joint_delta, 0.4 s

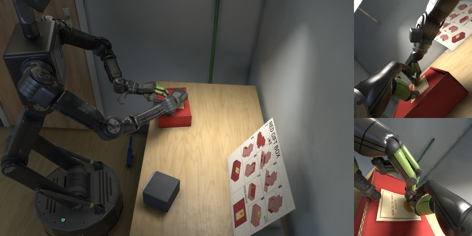R joints 48 17 -52 60 93 -33 -54, 625 5 867, 26 41 -88, 49 73 48, 0, tips 16 48 120, 26 51 126, 5 48 123, -10 42 59, -21 40 53. L joints 50 28 -92 101 -37 -61 91, 535 5 890, 70 -12 -70, -64 32 -70, 46, tips 11 -23 126, 21 -84 125, 4 -85 125, -10 -40 66, -21 -39 60. Torso joints 458. Base. Camera 348 -1225 1888, 16 73 -67, 98 -20 2

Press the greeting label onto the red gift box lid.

R498498500491503497493501t497494501i501501500m499503502r500500501l500500501 L493537502596498457501499t501499500i501500500m500500500r500500500l500500500 B500500500
